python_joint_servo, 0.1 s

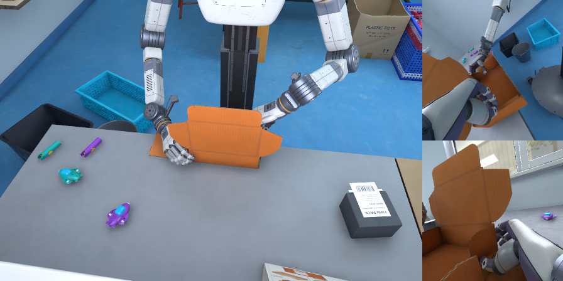R joints -16 22 -16 85 137 -30 -77, 413 -117 783, 25 82 -51, 92 -3 40, 46, tips 20 18 124, 21 81 125, 4 77 125, -12 73 121, -27 75 109. L joints 0 27 -22 117 56 -83 -56, 345 111 859, 1 0 -100, 0 100 0, 0, tips 16 -45 121, 21 -55 124, 4 -56 124, -13 -55 122, -27 -56 109. Torso joints 798. Base. Camera 1093 57 1608, -67 -11 -74, -14 99 -1
right.servo_j([-0.272, 0.385, -0.285, 1.478, 2.384, -0.521, -1.339])
right.gripper.move(0.046)
right.move_thumb(0.020, 0.018, 0.124)
right.move_index(0.021, 0.081, 0.125)
right.move_middle(0.004, 0.077, 0.125)
right.move_ring(-0.012, 0.073, 0.121)
right.move_little(-0.027, 0.075, 0.109)
left.servo_j([-0.005, 0.477, -0.393, 2.046, 0.986, -1.454, -0.976])
left.gripper.move(0.000)
left.move_thumb(0.016, -0.045, 0.121)
left.move_index(0.021, -0.055, 0.124)
left.move_middle(0.004, -0.056, 0.124)
left.move_ring(-0.013, -0.055, 0.122)
left.move_little(-0.027, -0.056, 0.109)
torso.move(0.798)
base.move(0.000, 0.000, 0.000)

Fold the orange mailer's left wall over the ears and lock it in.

right.servo_j([-0.270, 0.382, -0.284, 1.471, 2.383, -0.525, -1.346])
right.gripper.move(0.048)
right.move_thumb(0.015, 0.015, 0.124)
right.move_index(0.021, 0.080, 0.125)
left.servo_j([-0.010, 0.475, -0.398, 2.026, 0.982, -1.439, -0.991])
left.move_thumb(0.015, -0.040, 0.124)
left.move_index(0.021, -0.054, 0.125)
left.move_middle(0.004, -0.053, 0.125)
left.move_ring(-0.013, -0.051, 0.122)
left.move_little(-0.027, -0.052, 0.109)
